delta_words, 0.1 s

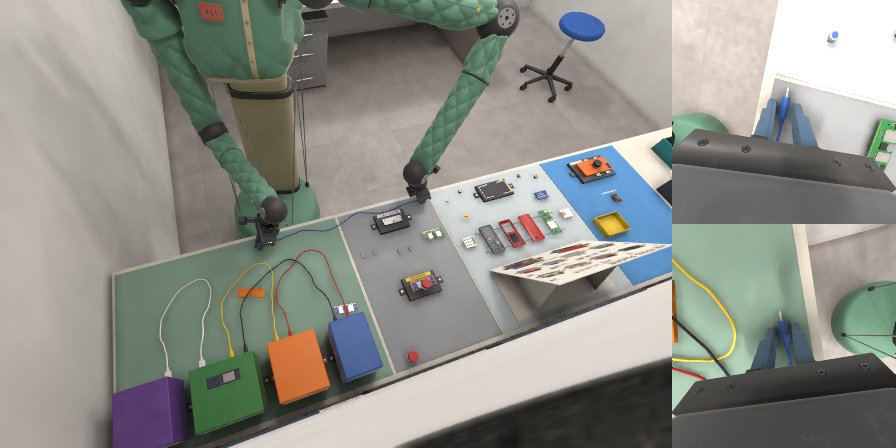R -229 1112 533, -35 93 -13, -33 0 94, 22. L 396 1112 754, 36 93 13, 33 0 -94, 22. Base. Camera 1949, 4 87 49, 100 -5 0

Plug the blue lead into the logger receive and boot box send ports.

R up 1 close 22 L right 0 tipaway 0 close 22 B500500500
